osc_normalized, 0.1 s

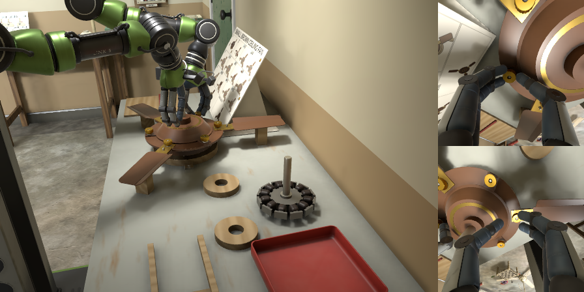R 403 -55 140, -3 -4 -100, -53 -85 5, 24, tips 0 -21 145, 12 20 146, -12 20 147. L 485 107 86, 5 3 -100, -86 -51 -6, 15, tips 0 17 144, 12 -15 146, -12 -17 146. Base. Camera 312 -995 526, 19 87 -45, 97 -23 -4

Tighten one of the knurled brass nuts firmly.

[0.085, -0.116, 0.020, 0.002, -0.001, -0.024, 0.60, 0.000, 0.000, 0.000, 0.000, 0.000, 0.000, 0.000, 0.000, 0.000, 0.004, 0.002, 0.009, -0.005, 0.001, 0.339, 0.73, 0.000, 0.000, 0.000, 0.000, 0.000, 0.000, 0.000, 0.000, 0.000, 0.000, 0.000, 0.000]
